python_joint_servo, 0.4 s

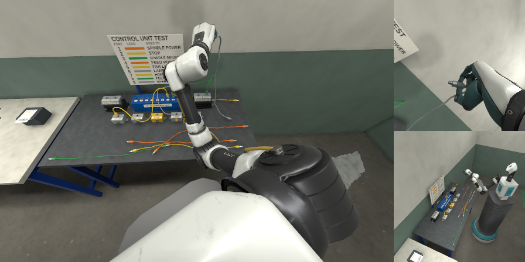R joints 32 3 115 -51 -67 5, 513 -392 500, 38 -75 -53, 61 -22 76, 3, tips 15 33 107, 19 57 108, 7 45 62, -10 43 56, -22 42 51. Torso joints 438. Base. Head -33 55. Camera 53 -42 730, 48 -31 -82, -54 -84 0
arm.servo_j([0.564, 0.047, 1.999, -0.896, -1.176, 0.087])
arm.gripper.move(0.003)
arm.move_thumb(0.015, 0.033, 0.107)
arm.move_index(0.019, 0.057, 0.108)
arm.move_middle(0.007, 0.045, 0.062)
arm.move_ring(-0.010, 0.043, 0.056)
arm.move_little(-0.022, 0.042, 0.051)
torso.move(0.438)
base.move(0.000, 0.000, 0.000)
head.move(-0.576, 0.959)

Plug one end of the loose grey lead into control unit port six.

arm.servo_j([0.536, -0.046, 1.679, -1.149, -0.966, 0.414])
arm.gripper.move(0.000)
arm.move_thumb(0.018, 0.046, 0.101)
arm.move_index(0.021, 0.045, 0.101)
